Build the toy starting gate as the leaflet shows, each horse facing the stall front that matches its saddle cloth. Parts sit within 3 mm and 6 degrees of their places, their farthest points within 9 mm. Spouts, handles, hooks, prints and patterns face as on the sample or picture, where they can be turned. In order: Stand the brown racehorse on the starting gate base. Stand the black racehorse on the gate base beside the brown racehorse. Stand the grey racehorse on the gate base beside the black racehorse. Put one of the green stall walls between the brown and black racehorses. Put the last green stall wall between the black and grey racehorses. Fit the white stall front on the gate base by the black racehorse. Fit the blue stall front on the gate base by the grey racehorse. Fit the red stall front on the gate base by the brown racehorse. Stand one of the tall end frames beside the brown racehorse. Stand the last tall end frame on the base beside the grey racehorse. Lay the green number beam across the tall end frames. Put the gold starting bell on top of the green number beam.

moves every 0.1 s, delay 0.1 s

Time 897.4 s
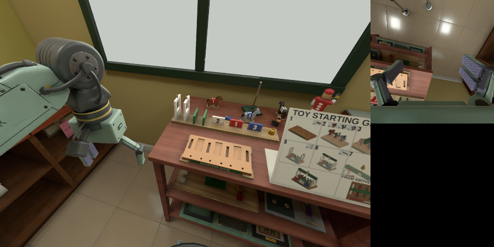C538 R458580309500600500400500508120e420549234

hold
B504499498
B513496493
B525491485
B538487478
B549483472
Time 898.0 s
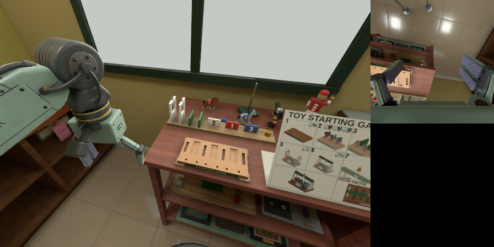C538 R458580310500600500400500508120e419550231

B555481469
B560478466
B560478466
B560478465
B554481469
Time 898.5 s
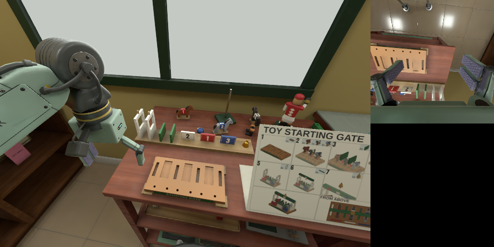C538 R458580309500600500400500508120e418549230

B548483472
B537487479
B525492485
B512496493
hold
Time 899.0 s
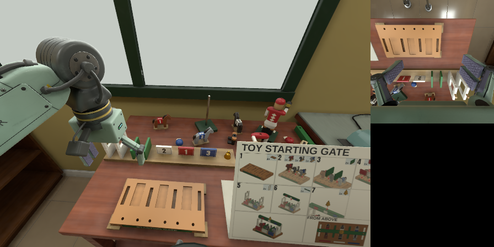C539 R458580309500600500400500508120e419549233

hold
hold
hold
hold
hold
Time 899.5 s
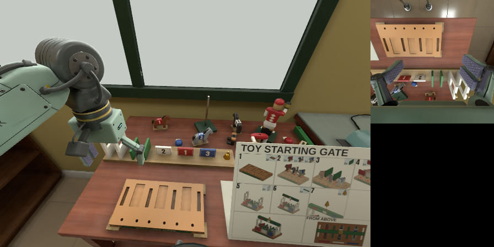C538 R458580309500600500400500508120e420549234

R501502511500494500460
R503504524500487500460
R505507539500480500460
R505508548500476500460e502493543
R505509554501472500460e502498551
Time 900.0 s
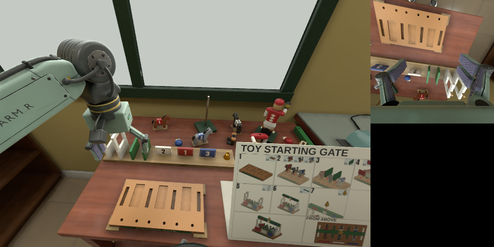C538 R459581318500600500400500492111e421546241

R506510555501471500460e503505554
R506509555501471501460e507502551
R506510554501472501460e512497547
R506509555501471500464e516493545
R506510555501471500500e519494543
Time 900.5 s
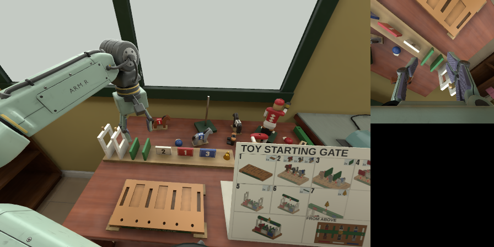C538 R463586346500600499417499444066e424545268

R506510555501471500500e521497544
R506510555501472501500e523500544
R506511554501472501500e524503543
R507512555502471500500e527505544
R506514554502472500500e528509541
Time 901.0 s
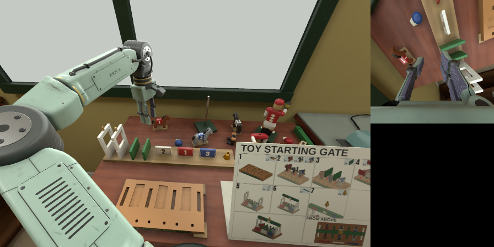C538 R466592378500600499460499408039e436544292

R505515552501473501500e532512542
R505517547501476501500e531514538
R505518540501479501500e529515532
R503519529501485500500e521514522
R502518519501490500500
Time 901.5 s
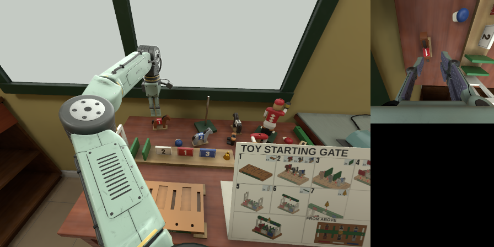C538 R469600401500600499502499400039e452550312

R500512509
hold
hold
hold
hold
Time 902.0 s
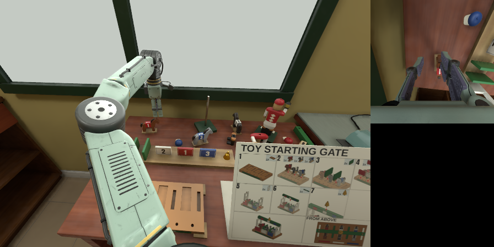C538 R470604405500600500508500400039e456554316

hold
R499491499500499500500
R496483497
R489484494
R481492490
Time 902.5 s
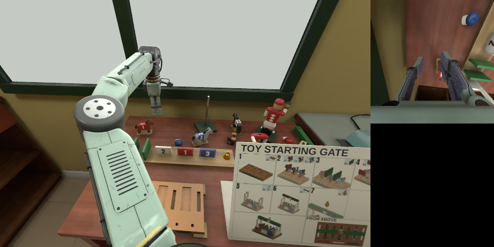C538 R469600404500600500508500400039e456552316

R475504486
R473511484
R476513486e481501484
R482510490
R491505494
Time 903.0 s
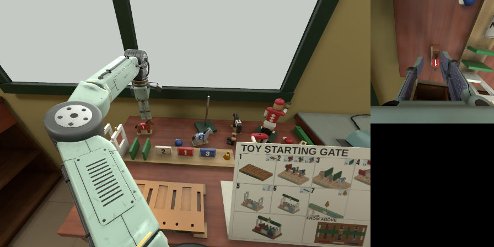C538 R457602398500600500508500400039e447552308

hold
R499500500
hold
R499500500
R496501498
R492501496500499500500
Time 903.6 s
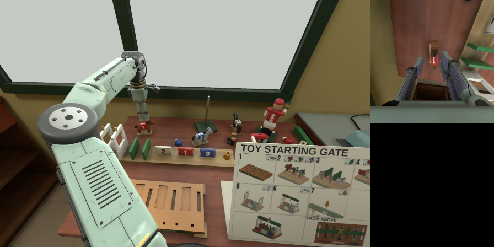C538 R454603396500600500508500400039e445552307

R490500495
R492500496500499500500
R495500498
hold
hold
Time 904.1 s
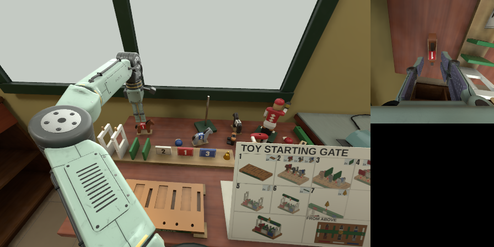C538 R451604395500600500510500400039e443552305

hold
R500508500
R500516500
R499522500
R499523500
R500522500e497506500
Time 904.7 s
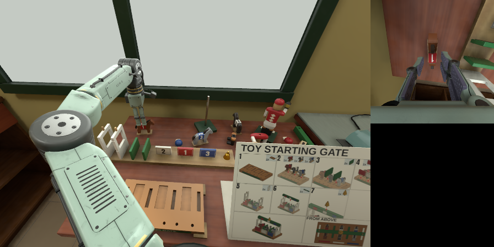C538 R450610395500600500510500400039e441555305

R500519500
R500513500
R500508500
R500504500
hold
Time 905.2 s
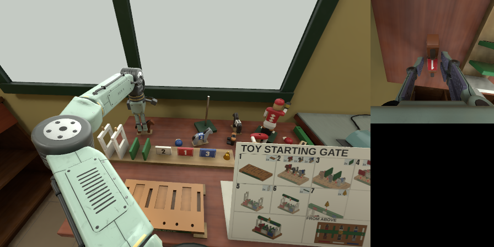C538 R450618395500600500510500400039e440558305

hold
R500500500500500500461
hold
hold
hold
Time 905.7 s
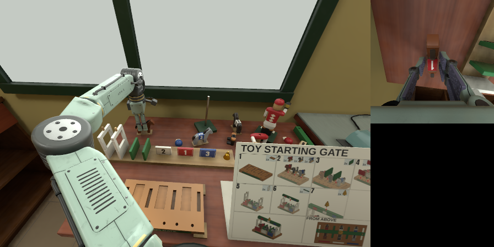C538 R450618395500600500510500400028e440558305

hold
hold
hold
hold
hold
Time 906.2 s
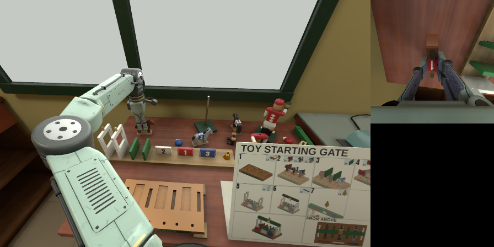C538 R450618395500600500510500400020e440558305

hold
hold
hold
R500491500
R500480500
R500468499
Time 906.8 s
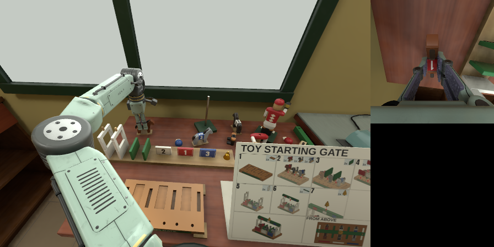C538 R450618395500600500510500400019e440558305

R501461497500502500500
R502461488500508500500e500479490
R504467476500515500500e492478479
R505476462500522500500e481482466
R507483451499529500500e476486458
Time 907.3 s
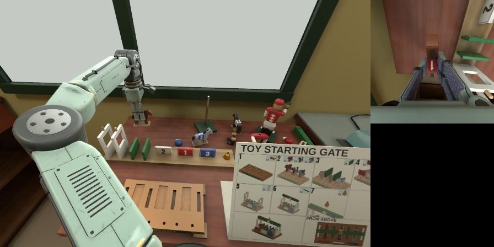C538 R451599390500600501499501400019e440549300

R507489446499532500500e475491455
R508493443499534499500e476496453
R508497444499533499500e478501455
R508499444498533500500e481504456
R508501443498534500500e482507456
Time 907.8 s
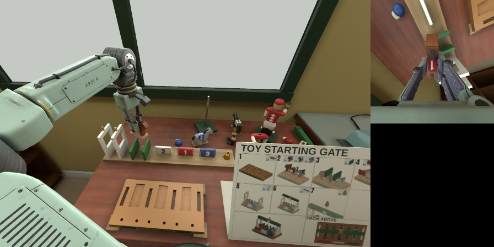C538 R455593362499600501446501416019e427544276

R508502443499534499500e484511456
R508504444499534499500e485515456
R508507444499534499500e487520458
R508511444498534500500e488523459
R508515447499532500500e491526462
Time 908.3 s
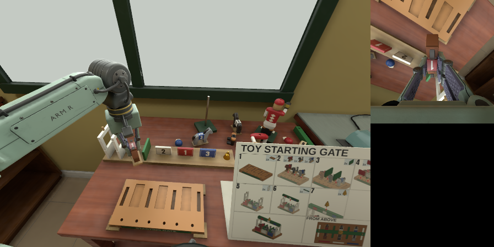C538 R459595333500600501407500463019e419551253

R507521455499527499500e494522463
R505525465499521499500e499510465
R503526478499514499500e501505476
R502523488499507500500
R501514495499503500500
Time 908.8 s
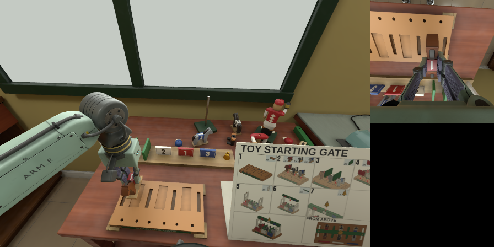C538 R462606312500600501400500505019e417559235

R500505499
hold
hold
R500501500
R500503500
R500505499501500499500
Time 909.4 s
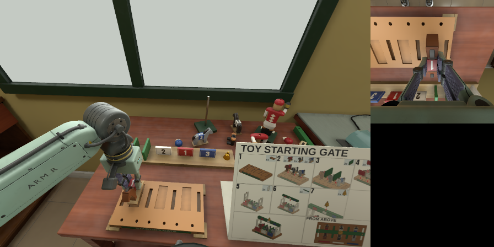C538 R462610311500600500400500508019e416561234

R500506499
R500505499
R500504500
R500504500
R500504500
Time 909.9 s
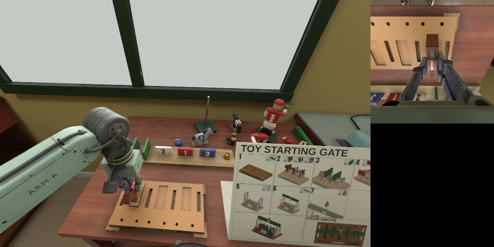C538 R462612310501600501400501508019e416563233

R500504500
R500504500
R500503500
hold
hold
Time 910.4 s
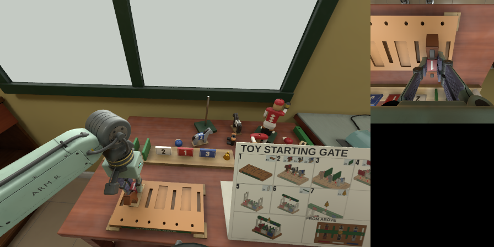C538 R462614310501600500400501508019e416564233

R500500500
hold
hold
hold
R500500500500500500514
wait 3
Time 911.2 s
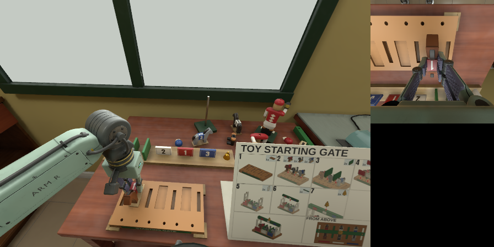C538 R462614310501600501400501508024e416564233

hold
hold
R500496500500500500506
R500486500
R501477500
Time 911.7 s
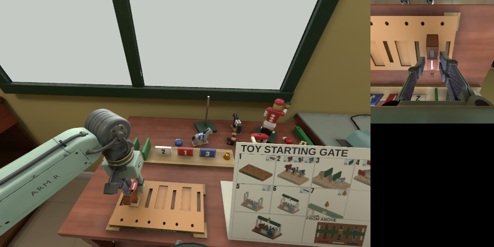C538 R462613310501600501400501508036e416564233

R503471502
R510471508499499500500e503479515
R523476519e504474531
R534483528500498500500e506474545
R540490533e509477551
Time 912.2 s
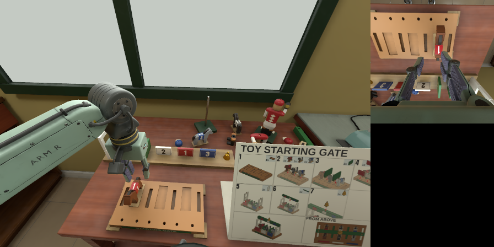C538 R469599316500600500400500507039e417555240

R542492535500498500500e513477555
R543495536500498499500e515486558
R544496536501497499500e515499561
R543498535501497500500e519499558
R544498536e523500558
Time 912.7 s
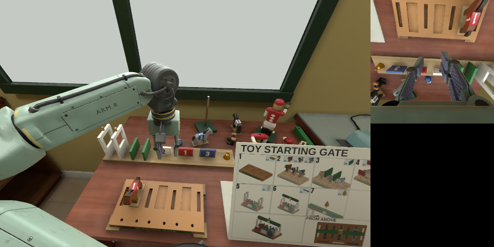C538 R491595334501600500400501502039e424546269

R543499536501498500500e525507557
R543501536501498499500
R542501536500498499500
R543500536500498500500
R543501535501497500500
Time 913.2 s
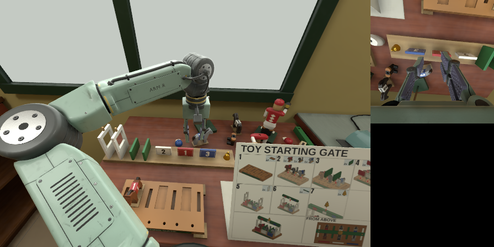C538 R514595352501600499400500499039e439547298

R543502536e541497535
R542502536501498500500e542498532
R542502536501498500500e544501530
R542503536501498500500e546504528
R542504536501498500500e548506526
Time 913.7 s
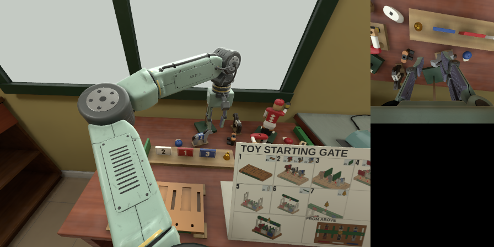C538 R534596369500600499400500495039e462546317

R543504536501498500500e550507523
R542505536501498500500e553509520
R543507537501497500500e557512517
R540508535e557513513
R537510532502498500500e555513509
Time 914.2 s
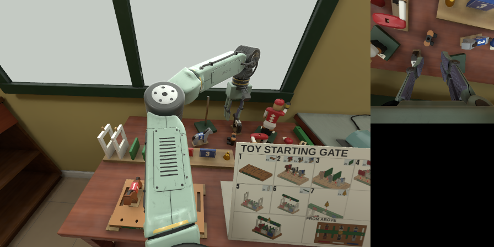C538 R557598387500600499400500491039e490550329

R529512526
R520514519501499500500
R512514513
hold
R500503502
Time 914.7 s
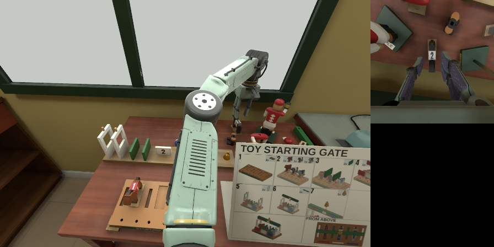C538 R571604399500600499401500488039e514557331

R499500501
hold
hold
R499508500
R499516500
R500522500
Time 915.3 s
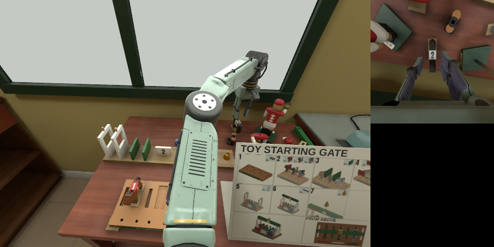C538 R571604399500600500401500488039e513558332

R500523500
R500521500
R500518501e495505500
R500514500
R500508500
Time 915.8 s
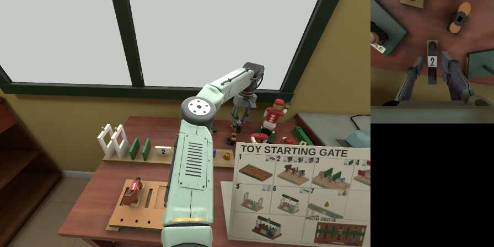C538 R571616399500600500401500488039e511563333

R500504499
R500501500
hold
R500500500500500499461
hold
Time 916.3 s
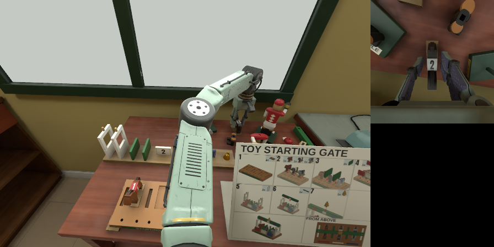C538 R571619399500600500401500488039e510564333

hold
hold
hold
hold
hold
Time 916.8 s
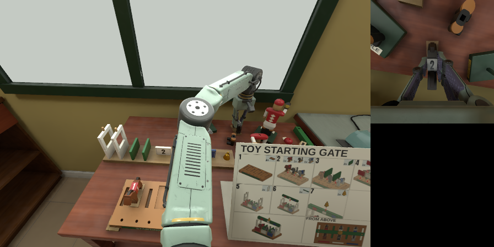C538 R571619399501600500401501488020e510564333

hold
hold
hold
hold
hold
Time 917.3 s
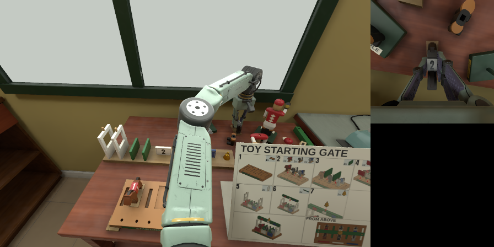C538 R571619399501600500401501488019e510564333

R500491500
R500481500
R500469500
R500463500
R501464500
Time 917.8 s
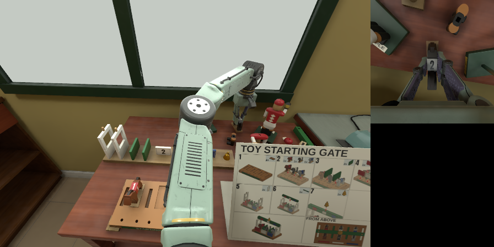C538 R571614399501600500401501488019e511561333

R500473499
R500485500
hold
hold
hold
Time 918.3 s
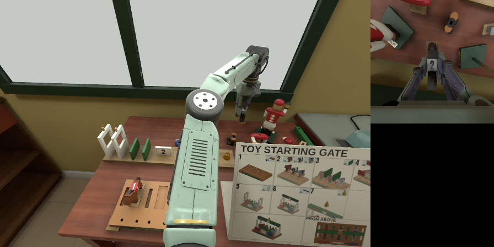C538 R571600399501600500401501488019e515556331

hold
B499500500
B492504500
B478511500
R499498498501500500500 B464518501
B454522501
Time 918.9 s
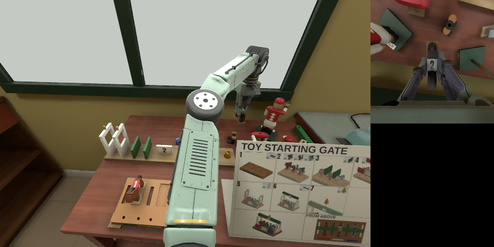C539 R571601399500600499401500488019e514556330

B452523501
B456521501
B467516501
B483508500
hold
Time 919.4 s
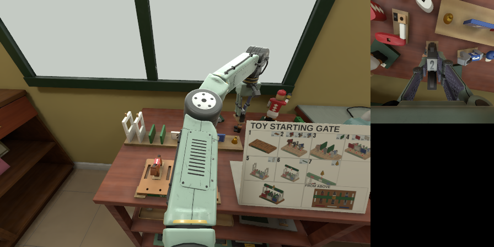C538 R571600400501600501401501488019e514556332

hold
hold
hold
hold
hold
